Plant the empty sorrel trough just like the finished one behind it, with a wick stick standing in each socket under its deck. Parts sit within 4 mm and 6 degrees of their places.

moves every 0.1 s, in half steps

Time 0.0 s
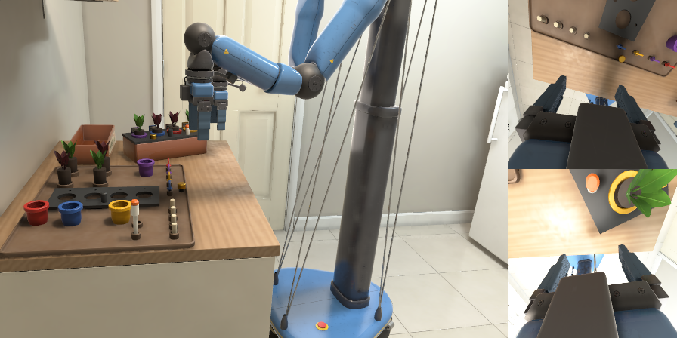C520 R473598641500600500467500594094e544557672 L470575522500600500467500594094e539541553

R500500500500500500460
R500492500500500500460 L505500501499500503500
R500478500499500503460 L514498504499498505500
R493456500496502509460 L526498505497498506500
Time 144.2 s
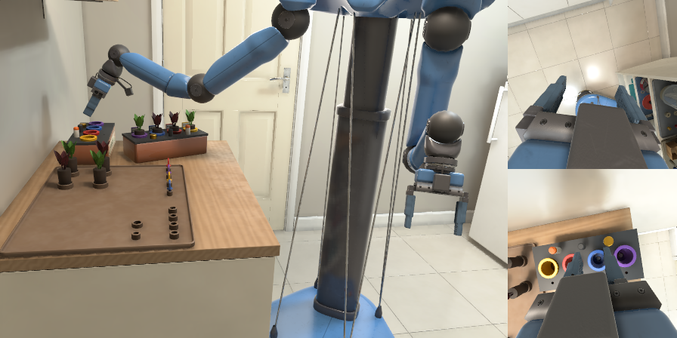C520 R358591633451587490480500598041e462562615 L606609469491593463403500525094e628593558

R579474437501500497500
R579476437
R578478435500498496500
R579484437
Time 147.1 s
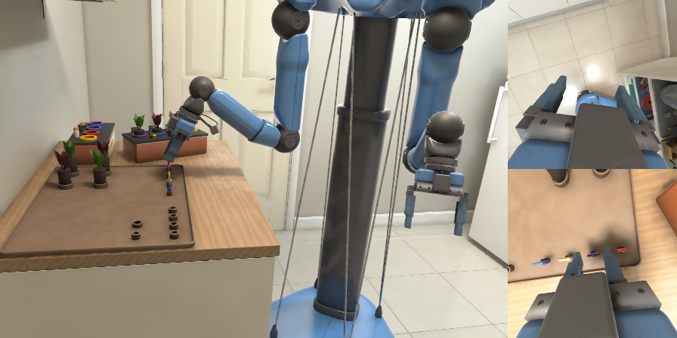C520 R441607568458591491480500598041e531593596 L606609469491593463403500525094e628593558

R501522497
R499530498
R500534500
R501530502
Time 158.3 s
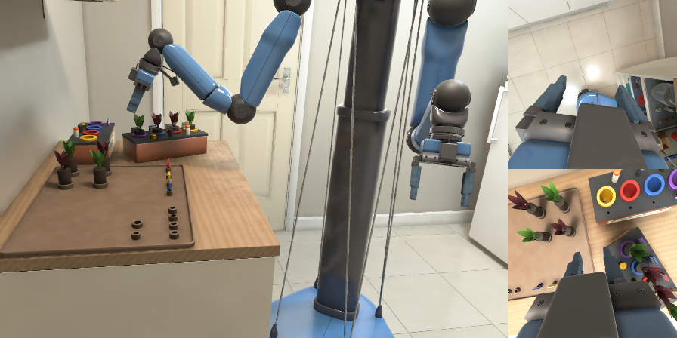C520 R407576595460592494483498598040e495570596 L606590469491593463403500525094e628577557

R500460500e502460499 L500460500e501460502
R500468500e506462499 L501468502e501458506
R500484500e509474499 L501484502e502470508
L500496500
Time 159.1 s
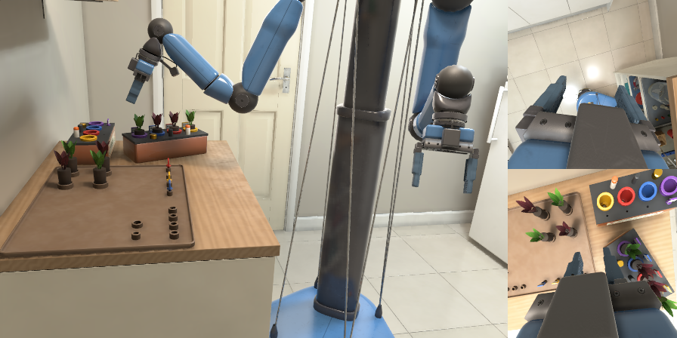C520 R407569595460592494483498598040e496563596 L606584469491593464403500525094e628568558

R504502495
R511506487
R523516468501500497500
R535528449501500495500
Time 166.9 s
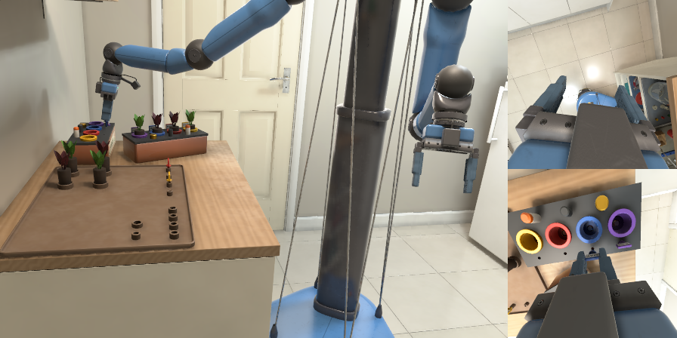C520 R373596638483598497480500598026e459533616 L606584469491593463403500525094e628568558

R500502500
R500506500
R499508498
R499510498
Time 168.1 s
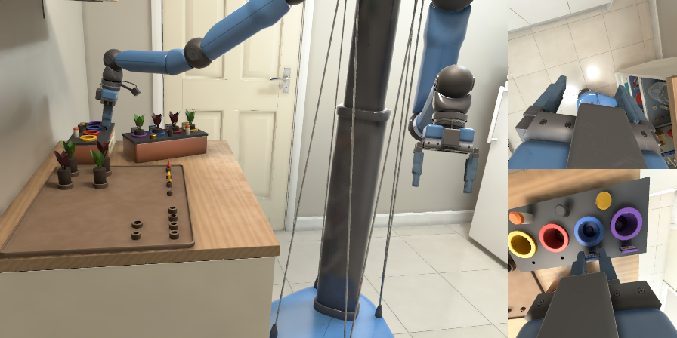C520 R373602638483598497480500598026e458532617 L606584469491593463403500525094e628568558

R500512500
R500510500
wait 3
R500500500500500500514
hold
hold
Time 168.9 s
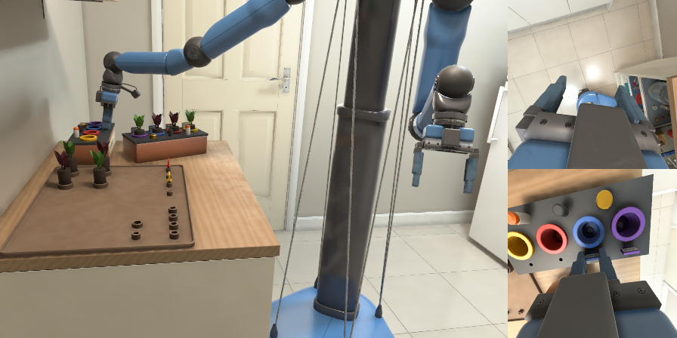C520 R372604638483598497480500598026e458531617 L606584469491593463403500525094e628568558

hold
hold
hold
R501496502
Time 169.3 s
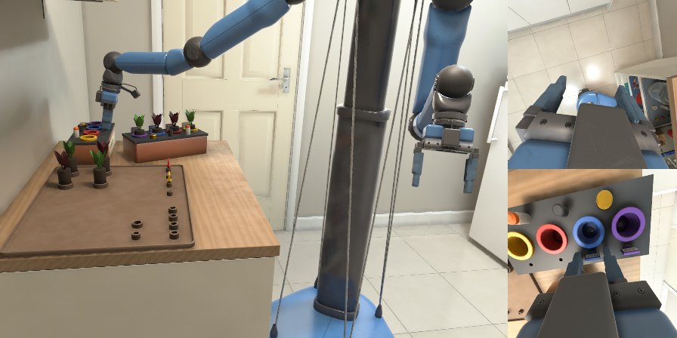C520 R372604638483598497480500598040e458531617 L606584469491593463403500525094e628568558

R501490502
R500482500
R502474499
R504466491
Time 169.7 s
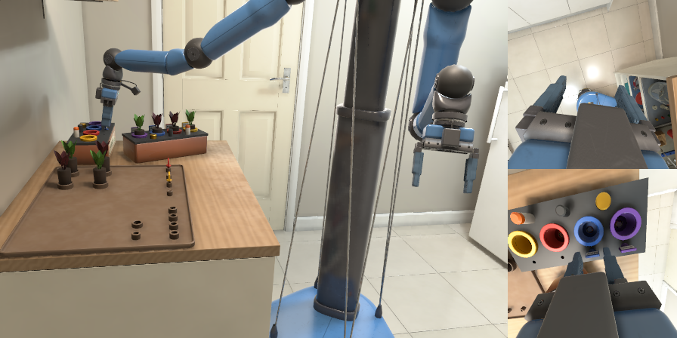C520 R373600638483598497480500598040e459532617 L606584469491593463403500525094e628568558

R510460473
R522462450
R532472425
R538484408
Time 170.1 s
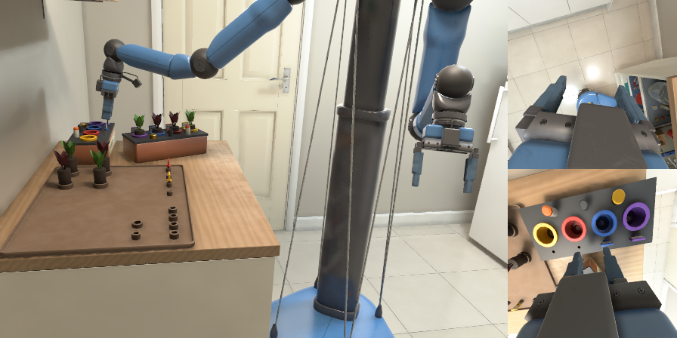C520 R377592628483598497480500598040e465541611 L606584469491593463403500525094e628568558

R540490402
R541494401
R544496402
R548498404
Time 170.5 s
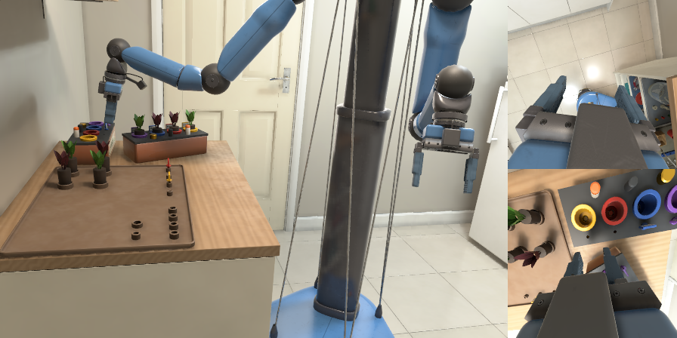C520 R386590606483598497480499598040e474551600 L606584469491593463403500525094e628568558

R552500407
R556502411
R563506414
R569510420
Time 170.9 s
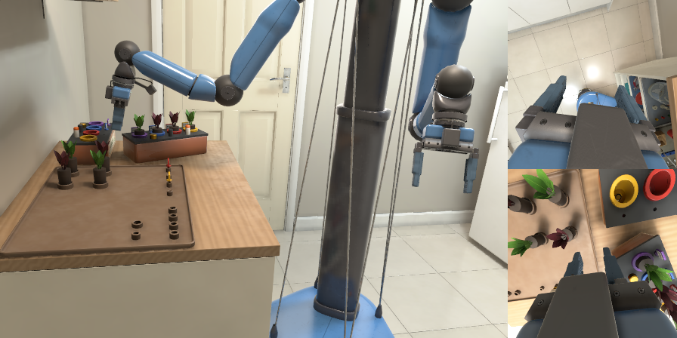C520 R399591586483598497480499598040e485558593 L606584469491593463403500525094e628568558

R573514427
R578516431
R581520433
R584522438497498499500
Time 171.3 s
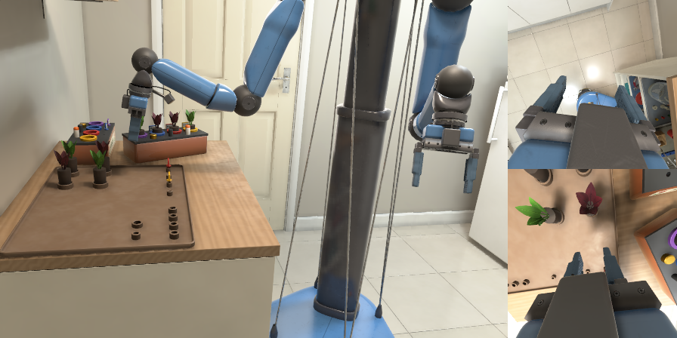C520 R416595571483598497480499598040e500564589 L606584469491593463403500525094e628568558

R585522443
R586524445
R582528447
R574532452
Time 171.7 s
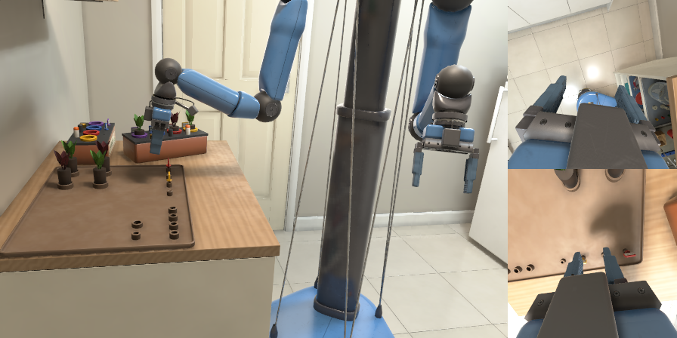C520 R435600559483598496480500598040e515568590 L606584469491593463403500525094e628568558

R558534461
R540532474
R521526488
R507518496
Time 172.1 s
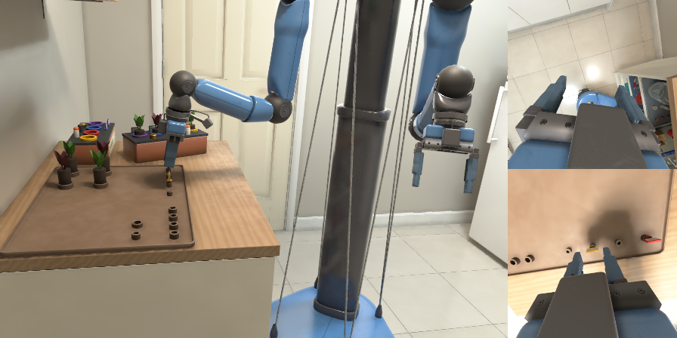C520 R445607552483598496480500598040e523568592 L606584469491593463403500525094e628568558

R502508499
hold
R500500500
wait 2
R500508500
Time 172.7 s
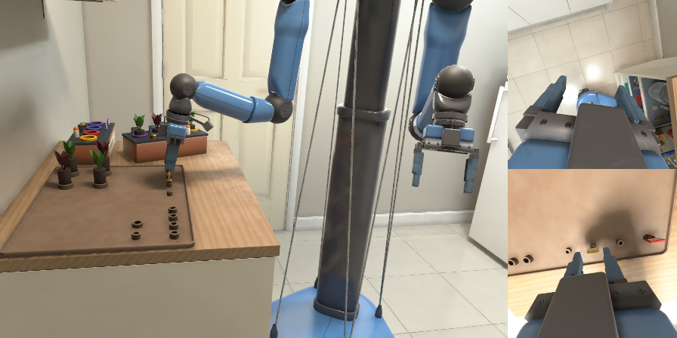C520 R445608552483598496480500598040e523568592 L606584469491593463403500525094e628568558

R500520500
R502532499
R502536499
R500528500
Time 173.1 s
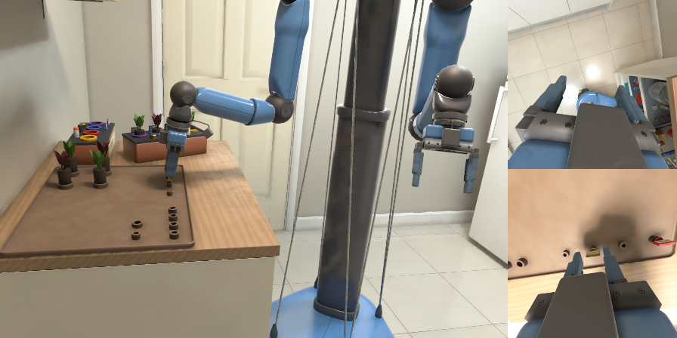C520 R445614552483598496480500598040e524569593 L606584469491593463403500525094e628568558

R500516500
R501508502
hold
hold
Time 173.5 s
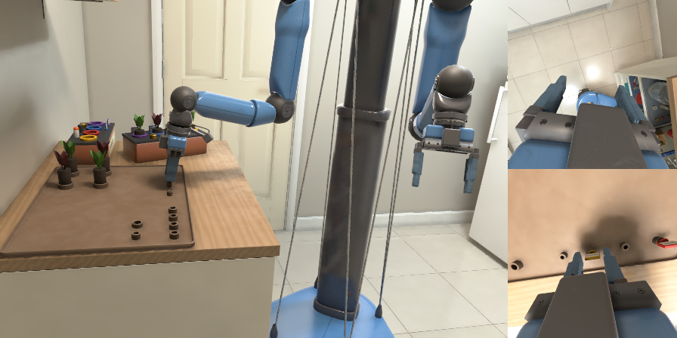C520 R445617552483598496480500598040e525569593 L606584469491593463403500525094e628568558

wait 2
R500498500503500501483
hold
R499500498500500500500
hold
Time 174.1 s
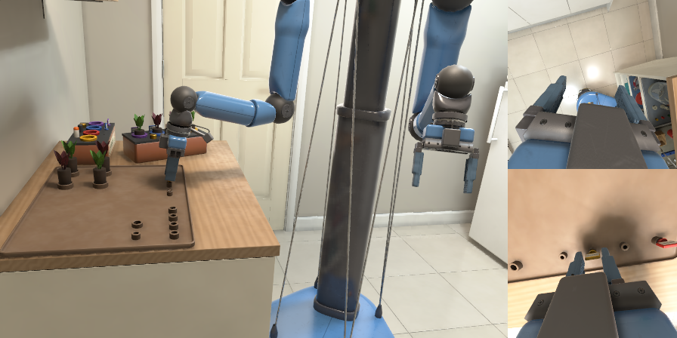C520 R445617552483598497480499598028e524569593 L606584469491593463403500525094e628568558

hold
hold
R500496500
R500490500500500500496
R500482500
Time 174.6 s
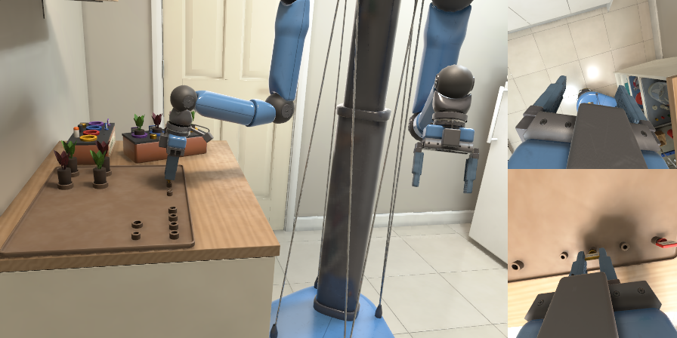C520 R445616552483598497480500598026e524569593 L606584469491593463403500525094e628568558

R500476500
R492466507
R477458520
R455456538
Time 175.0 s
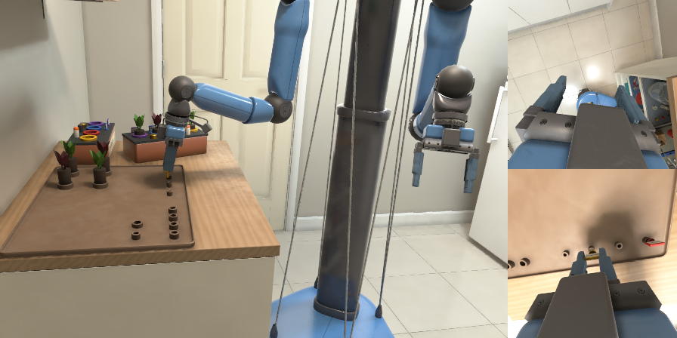C520 R443608554483598497480500598026e522568592 L606584469491593463403500525094e628568558

R435464555
R420472566
R417478568
R415478569
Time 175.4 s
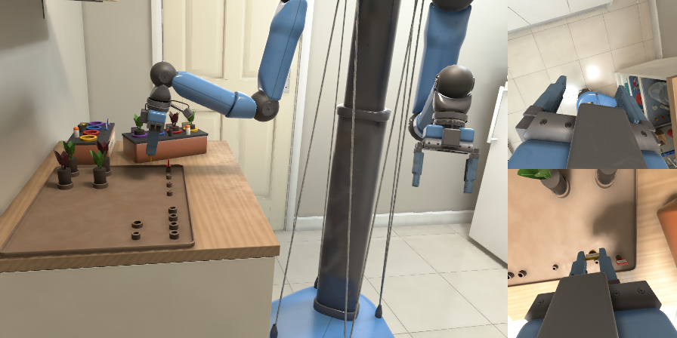C520 R429602565483598496480500598026e510567590 L606584469491593464403500525094e628568558

R418478570
R418478570
R417478568
R417478568
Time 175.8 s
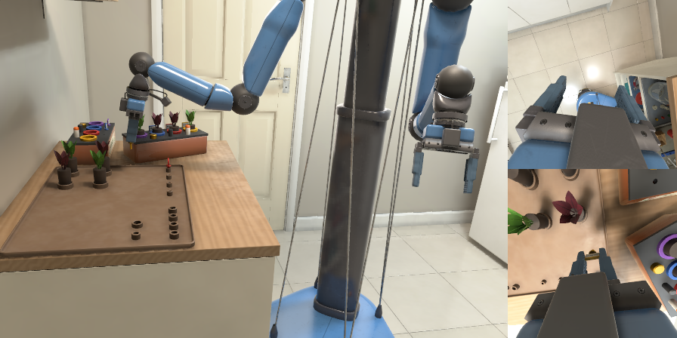C520 R408597582483599496480500598026e494562592 L606584469491593464403500525094e628568558

R417478568
R418480570
R420480568
R426488560501502502500
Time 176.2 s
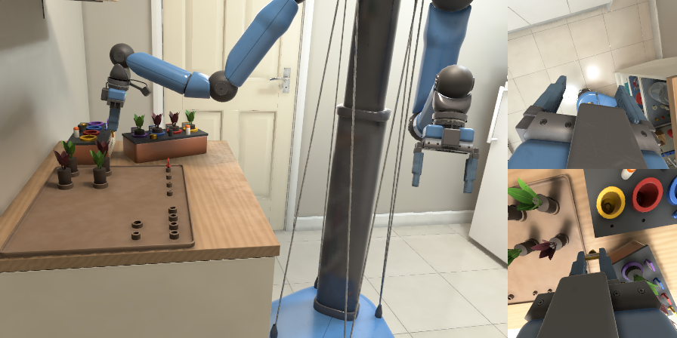C520 R389593597483599497480500598026e477553597 L606584469491593463403500525094e628568558

R437500551
R456510535
R478516518
R494514506
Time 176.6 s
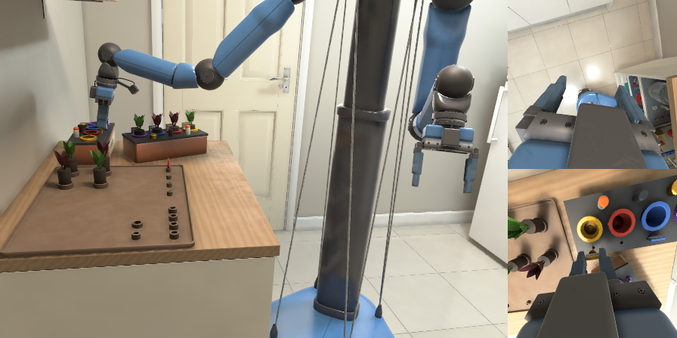C520 R379595605483598497480500598026e469546600 L606584469491593463403500525094e628568558

hold
hold
R500500500
hold
hold
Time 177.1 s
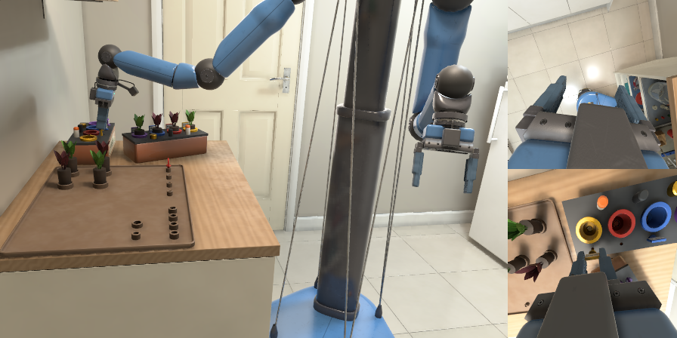C520 R379596606483598497480499598026e469546600 L606584469491593463403500525094e628568558

hold
hold
R502502499
R502506499
R502510499
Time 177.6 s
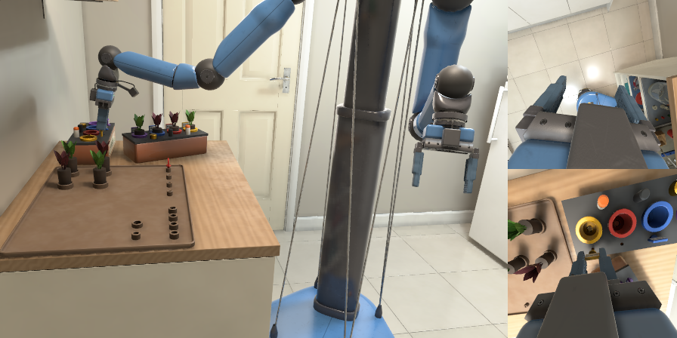C520 R379597605483598497480499598026e469546600 L606584469491593463403500525094e628568558

R500510500
R500510500
R500508500
R500508500
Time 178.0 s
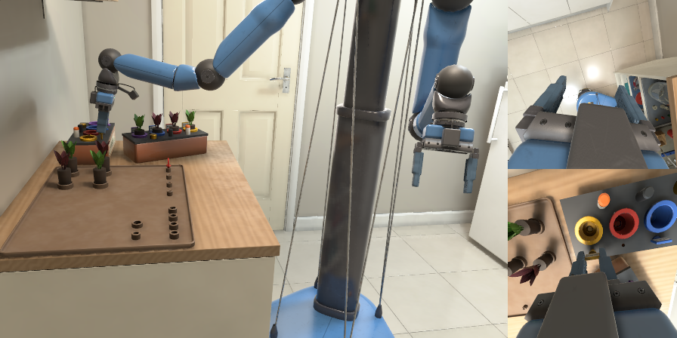C520 R379599605483598497480499598026e469546600 L606584469491593463403500525094e628568558

R500508500
R500510500
R500510500
R500510500
